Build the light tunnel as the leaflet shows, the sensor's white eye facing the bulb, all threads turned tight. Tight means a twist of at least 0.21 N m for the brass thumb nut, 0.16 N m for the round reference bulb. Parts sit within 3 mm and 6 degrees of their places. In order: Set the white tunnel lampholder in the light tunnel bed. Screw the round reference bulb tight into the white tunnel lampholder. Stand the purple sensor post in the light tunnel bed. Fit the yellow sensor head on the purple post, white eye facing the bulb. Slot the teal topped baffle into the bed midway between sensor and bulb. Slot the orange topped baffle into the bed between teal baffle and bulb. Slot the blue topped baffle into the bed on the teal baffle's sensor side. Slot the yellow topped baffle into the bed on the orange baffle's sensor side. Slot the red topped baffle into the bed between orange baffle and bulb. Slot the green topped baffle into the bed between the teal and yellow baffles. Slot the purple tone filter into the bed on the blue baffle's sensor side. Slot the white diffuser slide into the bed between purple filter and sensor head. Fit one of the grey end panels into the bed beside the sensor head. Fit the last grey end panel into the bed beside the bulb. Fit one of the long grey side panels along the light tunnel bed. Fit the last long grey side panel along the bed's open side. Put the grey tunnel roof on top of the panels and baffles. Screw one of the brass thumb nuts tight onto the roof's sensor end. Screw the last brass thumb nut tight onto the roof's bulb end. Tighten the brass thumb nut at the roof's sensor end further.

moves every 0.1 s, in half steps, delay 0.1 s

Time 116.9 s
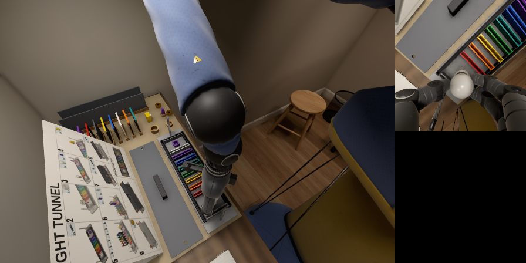C551 R515637299500600500541500591034t500472676i515528678m485528678e477506387

R500496500500596500500e504506518
R502496499498596501500t500512496
R502496499498594501500e505510515
R502496499500594500500
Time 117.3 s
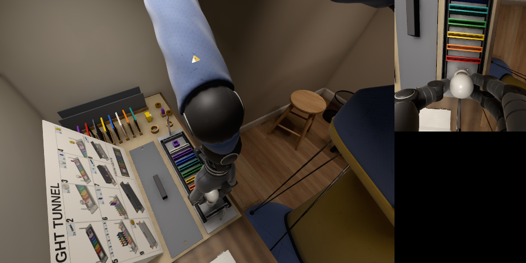C551 R515637300500600500590500543034t500472676i515528677m485528678e478507389

R502496499499594498500e505504513
R502496499499594498500
R502496499500588500500t500508498i500493499m500492498
R502496499500556500500t500503499i500498499m500497499
